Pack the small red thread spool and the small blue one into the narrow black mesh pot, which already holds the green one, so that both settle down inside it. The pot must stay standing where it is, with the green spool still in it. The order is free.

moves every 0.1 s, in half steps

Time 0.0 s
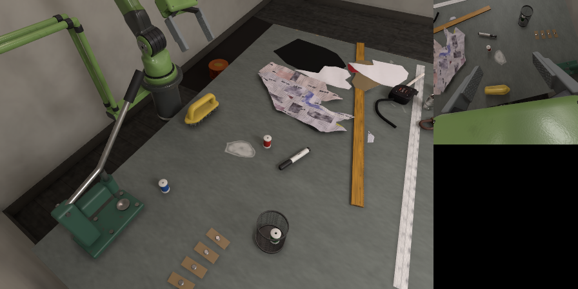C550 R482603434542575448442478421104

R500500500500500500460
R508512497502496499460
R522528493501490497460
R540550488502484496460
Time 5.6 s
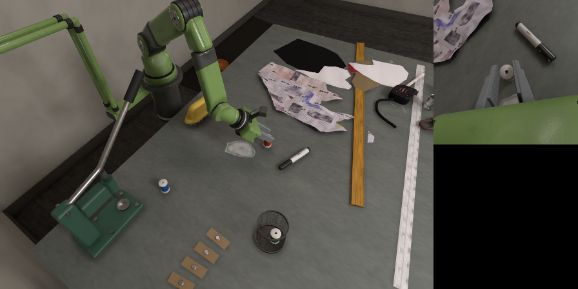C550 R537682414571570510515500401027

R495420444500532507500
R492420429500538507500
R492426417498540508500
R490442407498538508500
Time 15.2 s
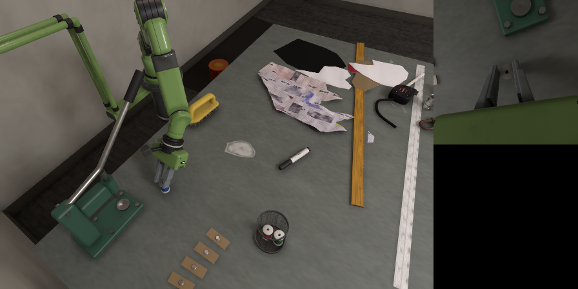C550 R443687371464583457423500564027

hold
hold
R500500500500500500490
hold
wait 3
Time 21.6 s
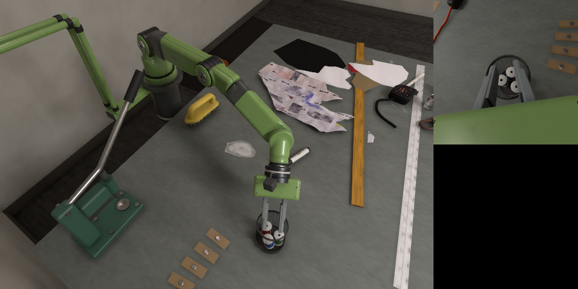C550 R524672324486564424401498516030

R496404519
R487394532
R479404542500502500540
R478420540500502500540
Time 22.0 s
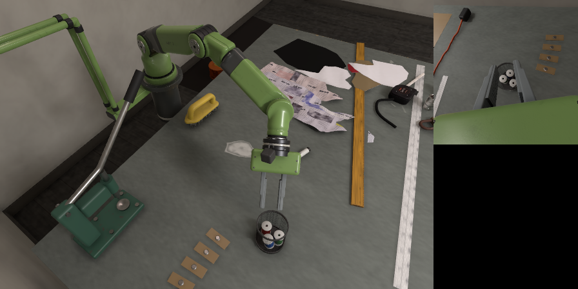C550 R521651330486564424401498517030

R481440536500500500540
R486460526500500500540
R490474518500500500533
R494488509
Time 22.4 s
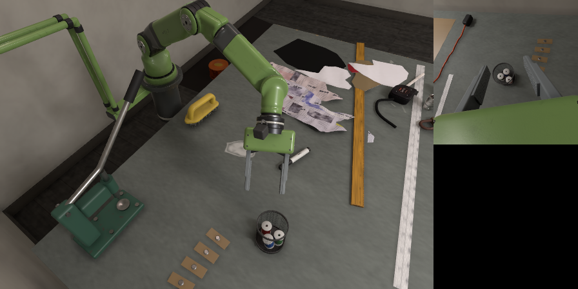C550 R518642336486563424401498517075

hold
hold
hold
hold
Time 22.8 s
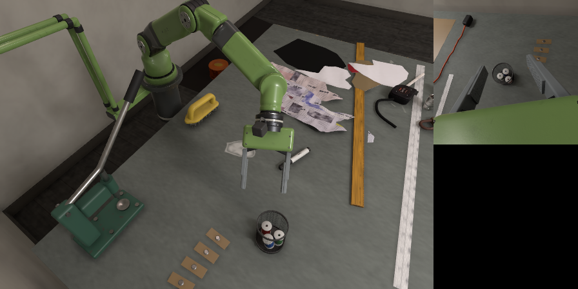C550 R518641336486564424401498517080

hold
hold
hold
hold
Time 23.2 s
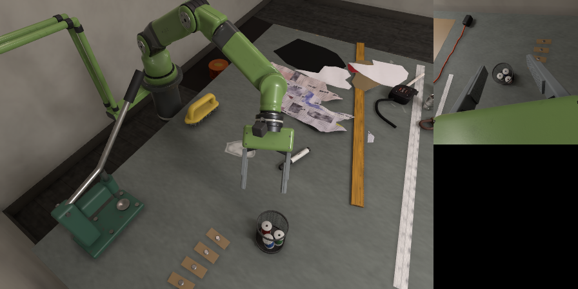C550 R518641336486564424401498517080

done
